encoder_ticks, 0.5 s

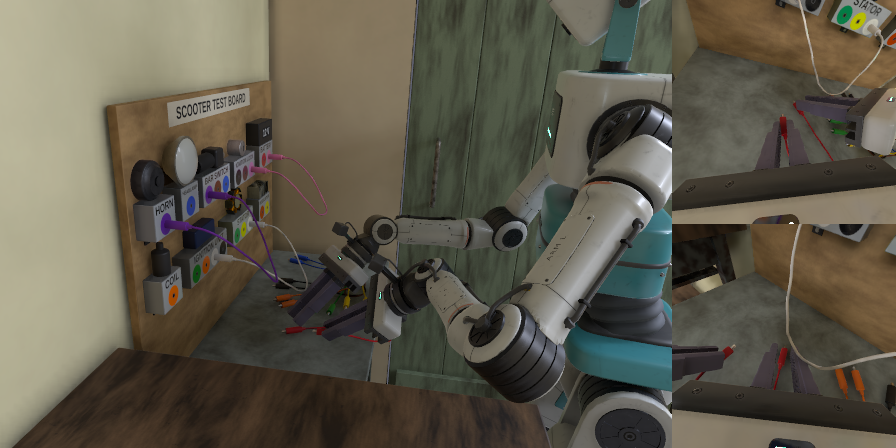R joints 26 -4 -33 72 22 -49 -16, 591 83 781, 53 52 -67, 70 -72 0, 24. L joints 31 44 -75 115 -9 -61 108, 496 137 799, 77 -13 -62, 18 -89 41, 12. Torso joints 391. Base. Camera 211 958 1320, 31 -89 -33, -94 -33 3
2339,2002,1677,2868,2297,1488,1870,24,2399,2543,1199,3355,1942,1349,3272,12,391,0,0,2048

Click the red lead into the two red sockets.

2337,2002,1677,2870,2297,1488,1870,24,2389,2562,1199,3370,1931,1366,3278,0,391,0,0,2048
